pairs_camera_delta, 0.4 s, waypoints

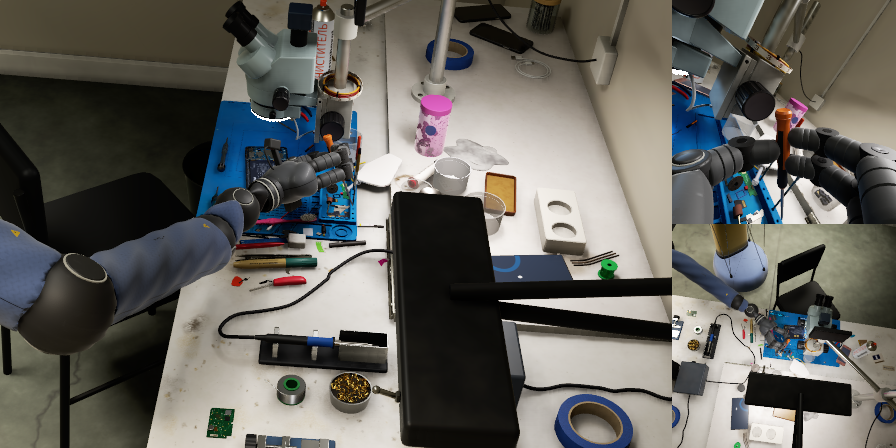R -1 -127 1785, 63 -40 67, 74 2 -68, 5, tips 0 -16 158, 15 13 160, -15 12 160. Camera 1888, 8 -78 -62

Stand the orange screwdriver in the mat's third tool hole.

position x=+2 y=+4 z=+8 rotation rx=-0.2 ry=+0.0 rz=+0.7 grip=-5 thumb thumb_x=+0 thumb_y=+10 thumb_z=-5 index index_x=+0 index_y=-9 index_z=-4 middle middle_x=+0 middle_y=-9 middle_z=-5
